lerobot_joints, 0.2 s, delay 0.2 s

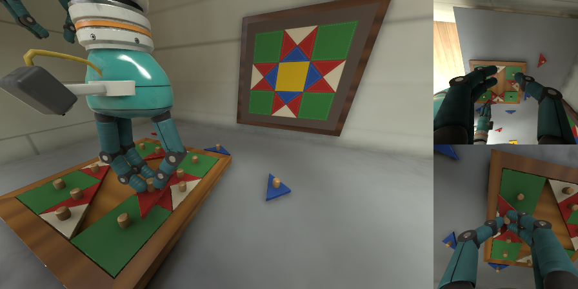R joints 116 3 -79 89 90 -86 5, 291 194 85, 0 -1 -100, -26 97 -1, 4, tips 0 -11 146, 12 9 147, -12 9 146. L joints 102 116 -65 96 -71 105 9, 375 529 303, 0 1 -100, 100 2 0, 29, tips 0 24 146, 12 -22 147, -12 -22 147. Torso joints 422. Base. Camera 184 41 208, 82 40 -41, 44 -90 0
{"right_j1.pos": 115.8, "right_j2.pos": 3.1, "right_j3.pos": -78.8, "right_j4.pos": 88.8, "right_j5.pos": 89.9, "right_j6.pos": -85.5, "right_j7.pos": 4.8, "right_grip.pos": 3, "right_thumb_x.pos": 0.0, "right_thumb_y.pos": -11.5, "right_thumb_z.pos": 145.5, "right_index_x.pos": 11.5, "right_index_y.pos": 9.3, "right_index_z.pos": 146.9, "right_middle_x.pos": -11.5, "right_middle_y.pos": 9.3, "right_middle_z.pos": 146.5, "left_j1.pos": 101.6, "left_j2.pos": 115.7, "left_j3.pos": -64.5, "left_j4.pos": 95.7, "left_j5.pos": -70.9, "left_j6.pos": 104.7, "left_j7.pos": 9.5, "left_grip.pos": 23, "left_thumb_x.pos": 0.0, "left_thumb_y.pos": 23.7, "left_thumb_z.pos": 145.9, "left_index_x.pos": 11.5, "left_index_y.pos": -22.2, "left_index_z.pos": 146.7, "left_middle_x.pos": -11.5, "left_middle_y.pos": -22.5, "left_middle_z.pos": 146.8, "t1.pos": 422.2, "forward.pos": 0.0, "left.pos": 0.0, "turn_left.pos": 0.0}

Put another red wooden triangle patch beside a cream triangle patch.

{"right_j1.pos": 118.9, "right_j2.pos": -12.7, "right_j3.pos": -78.7, "right_j4.pos": 69.4, "right_j5.pos": 90.5, "right_j6.pos": -84.2, "right_j7.pos": 13.0, "right_grip.pos": 0, "right_thumb_x.pos": 0.0, "right_thumb_y.pos": -8.3, "right_thumb_z.pos": 144.2, "right_index_x.pos": 11.5, "right_index_y.pos": 6.2, "right_index_z.pos": 145.7, "right_middle_x.pos": -11.5, "right_middle_y.pos": 8.0, "right_middle_z.pos": 146.3, "left_j1.pos": 101.4, "left_j2.pos": 115.6, "left_j3.pos": -64.8, "left_j4.pos": 95.7, "left_j5.pos": -70.9, "left_j6.pos": 104.4, "left_j7.pos": 9.5, "left_grip.pos": 23, "left_thumb_x.pos": 0.0, "left_thumb_y.pos": 23.8, "left_thumb_z.pos": 145.9, "left_index_x.pos": 11.5, "left_index_y.pos": -22.1, "left_index_z.pos": 146.6, "left_middle_x.pos": -11.5, "left_middle_y.pos": -22.6, "left_middle_z.pos": 147.0, "t1.pos": 423.4, "forward.pos": -0.2, "left.pos": -0.2, "turn_left.pos": 0.0}
